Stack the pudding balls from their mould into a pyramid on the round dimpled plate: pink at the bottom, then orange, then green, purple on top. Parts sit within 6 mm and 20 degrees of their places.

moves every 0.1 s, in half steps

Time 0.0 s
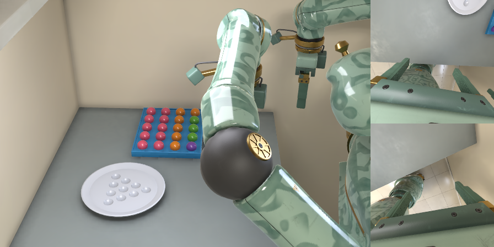C532 R574655529499600500526500597110e643589508 L525634446501600500526500597110e516594377

hold
B500499504
L502498499 B500496513
B499492526
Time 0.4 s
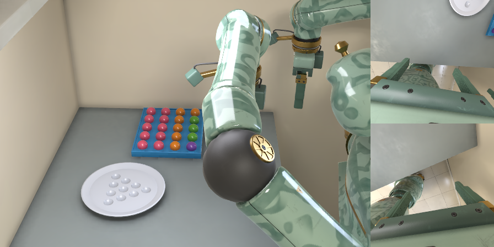C532 R571655529499600500523500597110e642589509 L525634445501600500523500597110e516594375

L500500500 B499489539
R502498499 B499486551
B499483561
B499481568
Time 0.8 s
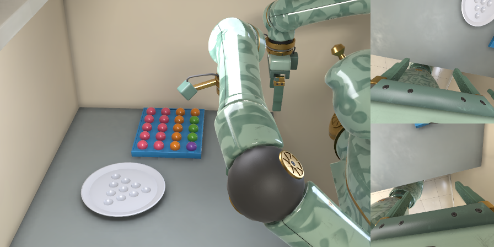C532 R556655526499600500510500600110e628589517 L522634437501600500509500600110e523594366

B499480572
B499479574
B499479574
B499480571
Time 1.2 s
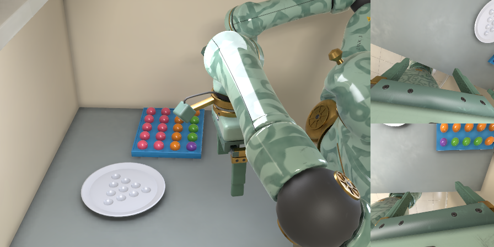C532 R530655517499600500485500599110e605589525 L519634422501600500484500599110e537594355

B499481567
B499483559
B499486550
B499489538
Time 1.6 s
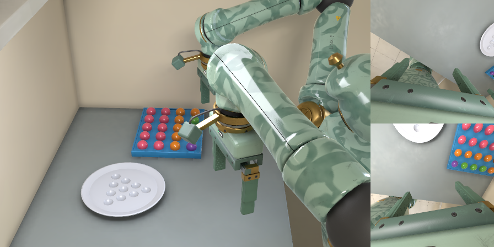C532 R515655507499600500468500595110e585589528 L520634411501600501468500595110e549594348

B499493525
B500497513
hold
hold
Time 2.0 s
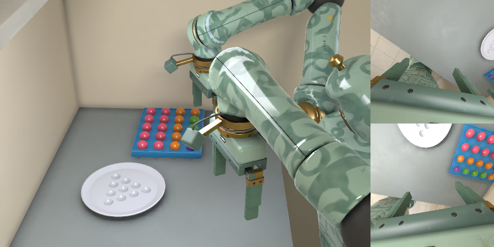C532 R512655504499600500465500594110e580589528 L520634409501600501465500594110e553594346

hold
R493504507500516500460e492504506
R481512515500530500460e480510514
R466522528500536500460e466522528
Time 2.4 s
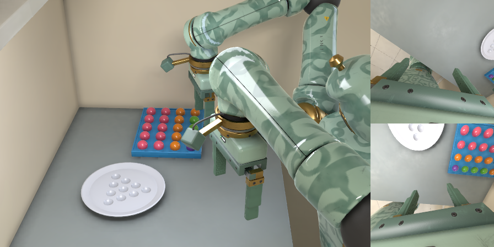C532 R509657507499600500479500598070e578590529 L520634409501600501465500594110e553594346

R453532542500538500465e452536540
R439540552501536502500e442552550
R430546557501536502500e436554544
R427548560500536500500e434542528
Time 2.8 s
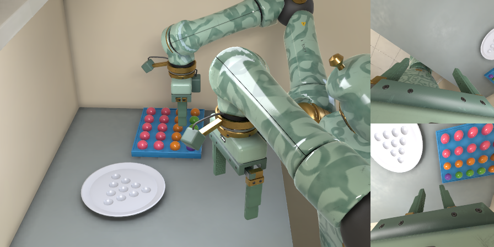C532 R495666518500600499507501600036e566600538 L520634409501600501465500594110e553594346

R428548561500536500500e437530514
R428548561501536502500e436530510
R427548560503536501500e435534508
R435542554503536501500
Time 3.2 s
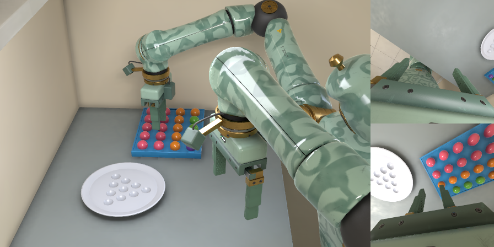C532 R479677531501600499534500594036e551607541 L520634409501600501465500594110e553594346

R444536546502538503500
R459524533502538503500
R476514521501534502500
R488504511501520502500
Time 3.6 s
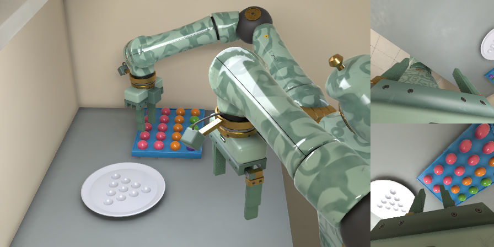C532 R472682537501600500557500582036e542611540 L520634409501600501465500594110e553594346

hold
R500498500
hold
R499502498
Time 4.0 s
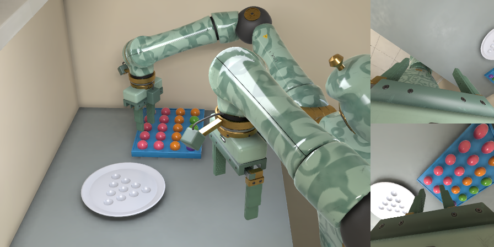C532 R471682537500600500558500582036e542611540 L520634409501600501465500594110e553594346

R494514495
R487528492
R485542493
R489550495498498501500
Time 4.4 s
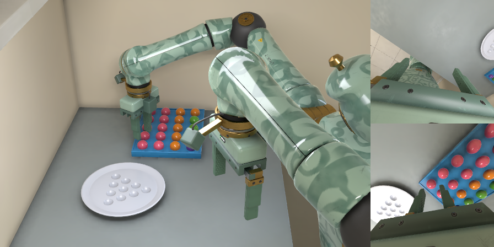C532 R468689536500600500557500582036e539615540 L520635409501600501465500594110e553594346

R495548496
R499538498500498500497
R500524500501500502496
R500514500
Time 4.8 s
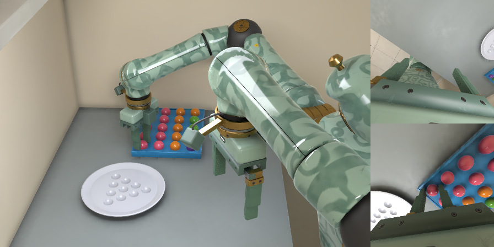C532 R468697536500600500557500582032e537620542 L520634409501600501465500594110e553594346

R502506499500500500497
hold
R500502500500500500497
hold
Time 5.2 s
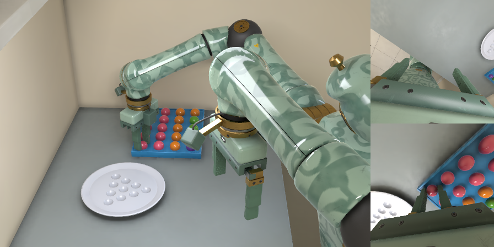C532 R468697536500600500557500582028e537620542 L520634409501600501465500594110e553594346

hold
hold
R501482502500500500497
R501462497500502500496
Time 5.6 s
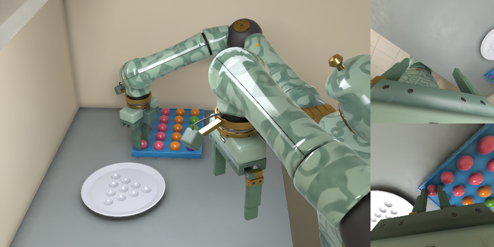C532 R468695536500600500557501582025e537619542 L520635409501600501465500594110e553594346

R498436479500510500500
R495424457502520499500
R489440427502524499500
R485466404500524500500
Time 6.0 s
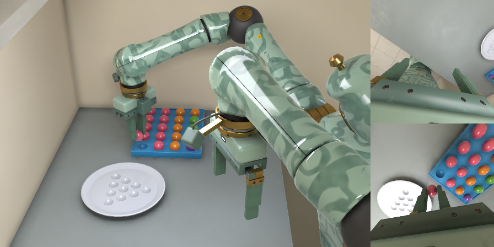C532 R466682524500600501568500573024e536609536 L520634409501600501465500594110e553594346

R483484393498526501500
R480490390498526501500
R481500392498524501500
R483510398498524501500e456490457
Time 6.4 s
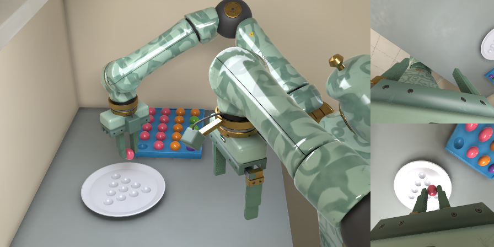C532 R462681500500600501581500559024e527600524 L520634409501600501465500594110e553594346

R487512421498524501500e464508476
R490508451498520501500e476512490
R496502476e488508496
Re498504501
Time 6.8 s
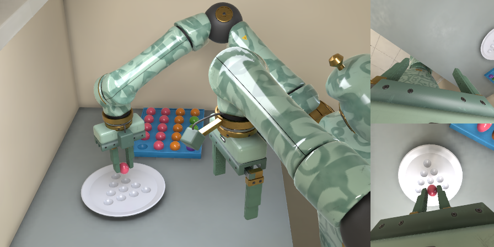C532 R460683491500600501587500549024e521602520 L520634409501600501465500594110e553594346

hold
hold
hold
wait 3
R501498502500502500500
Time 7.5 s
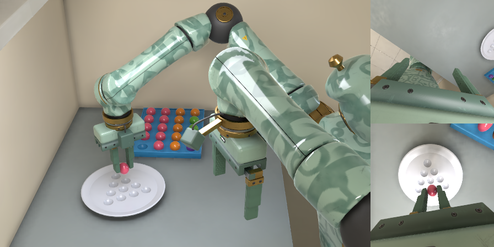C532 R460683491500600500587500550024e522602520 L520634409501600501465500594110e553594346

hold
R502498499500500500500
R502498499
R499506498
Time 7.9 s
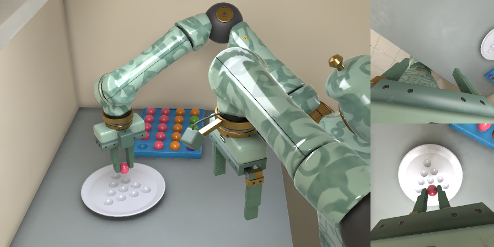C532 R460683491500600500587500549024e522602520 L520634409501600501465500594110e553594346

R494518499
R492532498
R496542498
R500542500
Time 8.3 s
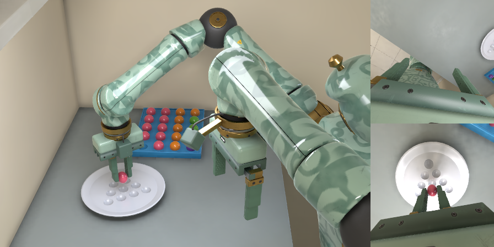C532 R459691490500600500587500549024e519605520 L520635409501600501465500594110e553594346

R501536502
R502526499
R502516499
R502508499500500500512
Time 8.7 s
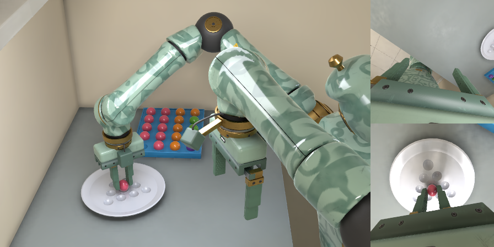C532 R459696490500600500587500549024e517607520 L520634409501600501465500594110e553594346

hold
hold
hold
hold
hold
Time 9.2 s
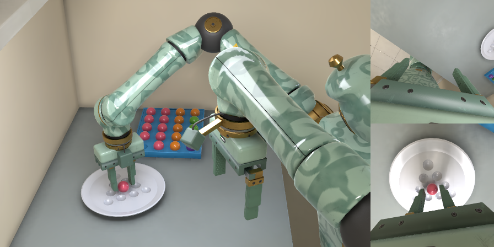C532 R459696490500600500587500549036e516607519 L520634409501600501465500594110e553594346

R501482502
R501464504
R504446524503508501500
R508440550507514503500
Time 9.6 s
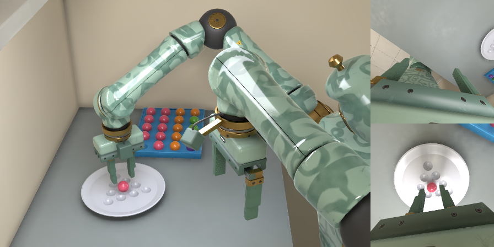C532 R459689493500600501588500547036e519604520 L520635409501600501465500594110e553594346

R512460577508518504500
R515486596507518503500
R516500605507518503500
R516502608508518502500
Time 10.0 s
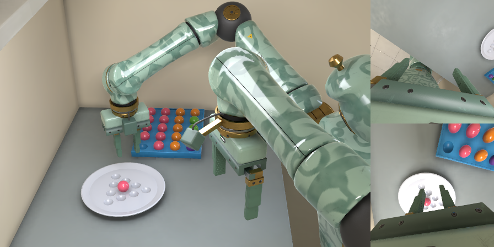C532 R462684512497600506594501535036e529604528 L520635409501600501465500594110e553594346

R516502608508518502500
R517502607509518503500
R517502610511518502500
R516502608510518500500e520518522
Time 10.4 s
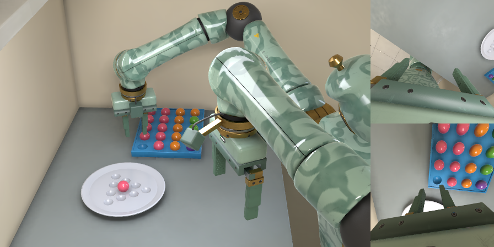C532 R465685536497599512598500522036e535606534 L520634409501600501465500594110e553594346

R516502608508518502500e516520520
R517504610508518502500e513516515
R519504608510518500500e505518514
R517504607510518500500
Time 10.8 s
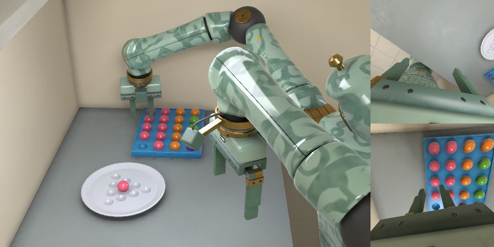C532 R468686559498598518600500509036e538611538 L520634409501600501465500594110e553594346

R515510604510518500500
R515514596510518500500
R513512576509516499500
R508506550507514500500
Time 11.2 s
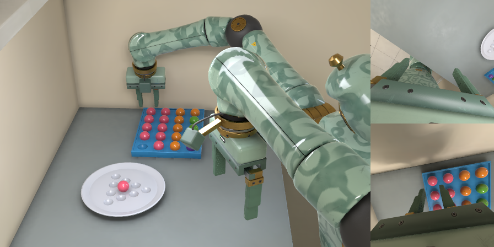C532 R471688579501597523600500496036e536617540 L520635409501600501465500594110e553594346

R504502524
R503500508
hold
hold
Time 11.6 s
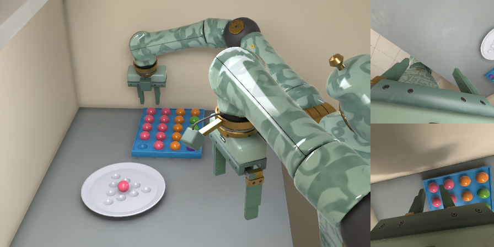C532 R472689582502597525600500492036e536618540 L520634409501600501465500594110e553594346

hold
hold
R499500498
hold
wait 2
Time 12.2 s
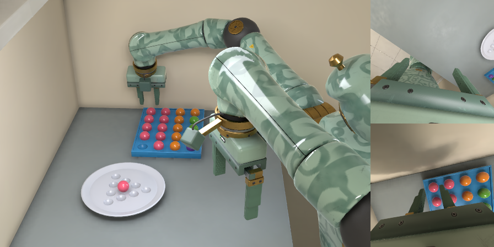C532 R471689582502597525600500492036e535618540 L520634409501600501465500594110e553594346

R504514502
R505530504502500499500
R504534502
R503528501500500500497
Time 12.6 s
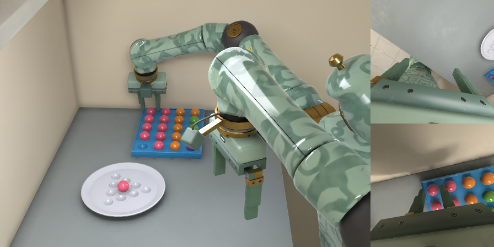C532 R472695582502597526600500492036e535621541 L520635409501600501465500594110e553594346

R503518501500500500496
R500510500
R499502498500500500497
R500502500
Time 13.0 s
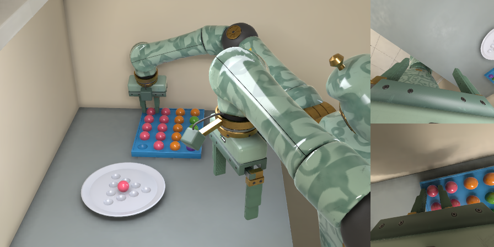C532 R472697582503597526600500492029e535622541 L520634409501600501465500594110e553594346

R502502499498500501497
hold
R502502499500500500500
hold
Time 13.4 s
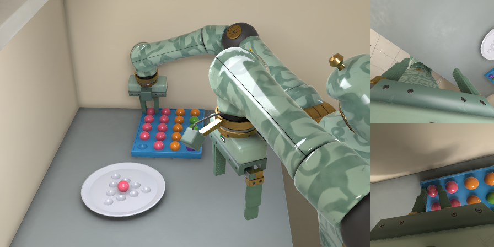C532 R472697582501597526600501492027e535622541 L520634409501600501465500594110e553594346

R503498501499500498497
R503484501499500498496
R502466496
R499446477500494500500
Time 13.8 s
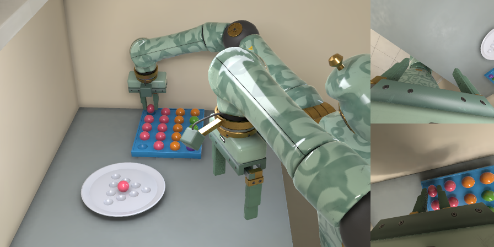C532 R472692582502597526600500493024e535620541 L520634409501600501465500594110e553594346

R496438455500488500500
R489454427500486500500
R487478407500486500500
R486494398500486500500
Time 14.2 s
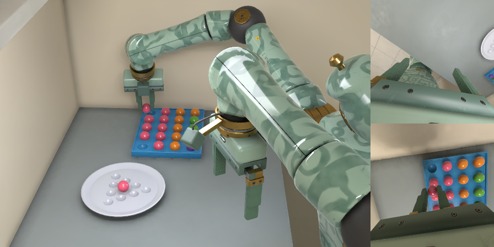C532 R469684565499596526600500503024e538610537 L520634409501600501465500594110e553594346

R486498395500486500500
R486498395499486498500
R486498395497486499500
R485498396498486501500
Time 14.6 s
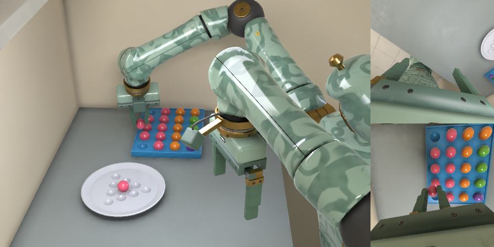C532 R466684542497596526599500514024e536603532 L520634409501600501465500594110e553594346

R484498395498484501500
R486498395499486498500
R486498395500486500500
R485498396498486501500
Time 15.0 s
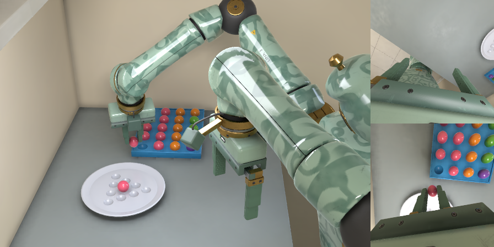C532 R463683519494596526597499525024e530598524 L520634409501600501465500594110e553594346

R484498395497486499500e467496469
R484500395497486499500e464508476
R485502396498484501500e463514477
R486508398498484501500e459518475
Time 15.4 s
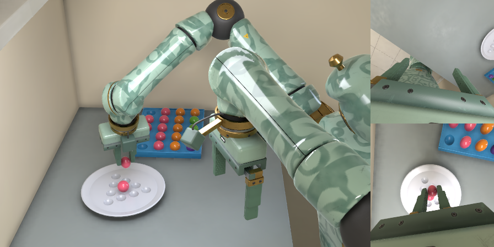C532 R460684497491596525593499536024e522598517 L520635409501600501465500594110e553594346

R486512405498486501500e458518471
R487512429498488501500e466512472
R493508454498490501500e478512486
R496502476e489510498
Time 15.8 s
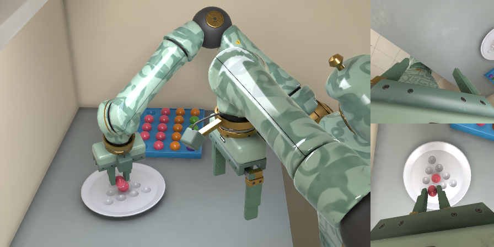C532 R458686483489596524590500543024e515601511 L520634409501600501465500594110e553594346

R500500493
hold
hold
R501518502
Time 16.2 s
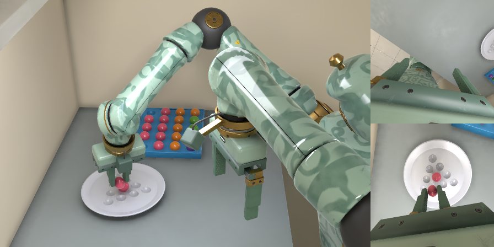C532 R458687483489597523590500543024e514602512 L520634409501600501465500594110e553594346

R501534502500498500500
R501538502
R500532500
R502522499
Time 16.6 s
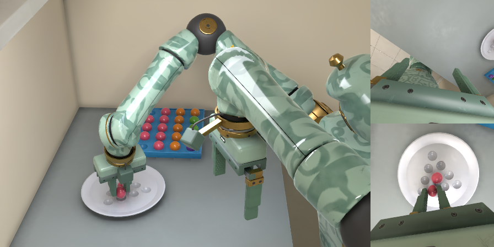C532 R458695483489597524590500544024e512605511 L520634409501600501465500594110e553594346

R502512499500500500512
hold
R500500500
hold
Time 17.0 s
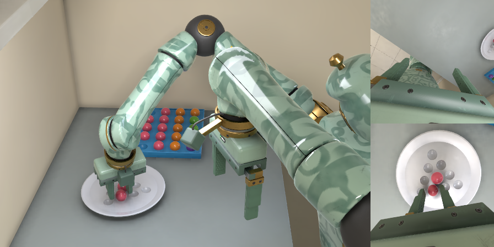C532 R458696483489597524590499544036e511605511 L520634409501600501465500594110e553594346

hold
hold
R503482501
R503462505498500501500
R511446524496496498500
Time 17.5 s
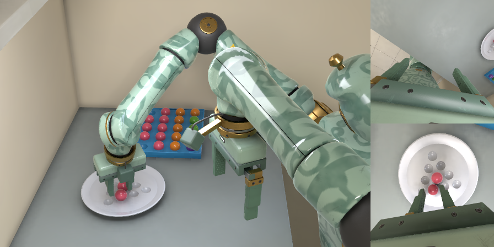C532 R458693483489597523590500544036e513604512 L520635409501600501465500594110e553594346

R518444548492492496500
R526464574492490496500e560524585
R533488594492490496500e566548596
R536502602491492494500e569560591
